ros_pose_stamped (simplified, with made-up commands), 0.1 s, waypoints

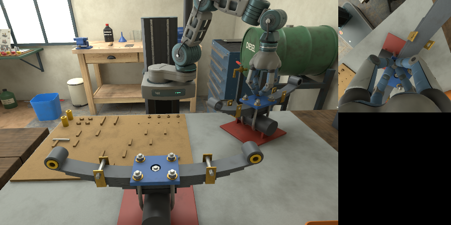R 436 412 167, 0 0 -100, 99 15 0, 12, tips 0 -16 157, 17 0 157, 0 15 157, -16 0 157. Base. Camera 1216 36 487, -89 1 -46, 2 100 -2
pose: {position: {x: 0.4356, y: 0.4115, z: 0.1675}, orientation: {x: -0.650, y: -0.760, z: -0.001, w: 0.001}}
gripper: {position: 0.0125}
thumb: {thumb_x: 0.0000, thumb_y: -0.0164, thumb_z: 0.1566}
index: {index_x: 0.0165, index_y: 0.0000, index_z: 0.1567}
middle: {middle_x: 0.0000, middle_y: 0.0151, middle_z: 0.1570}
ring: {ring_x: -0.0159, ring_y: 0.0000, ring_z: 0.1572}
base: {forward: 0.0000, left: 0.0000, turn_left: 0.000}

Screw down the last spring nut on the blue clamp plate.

pose: {position: {x: 0.4347, y: 0.4122, z: 0.1674}, orientation: {x: -0.905, y: -0.425, z: -0.001, w: 0.000}}
gripper: {position: 0.0000}
thumb: {thumb_x: 0.0000, thumb_y: -0.0087, thumb_z: 0.1528}
index: {index_x: 0.0022, index_y: 0.0000, index_z: 0.1491}
middle: {middle_x: 0.0000, middle_y: 0.0012, middle_z: 0.1499}
ring: {ring_x: -0.0011, ring_y: 0.0000, ring_z: 0.1494}
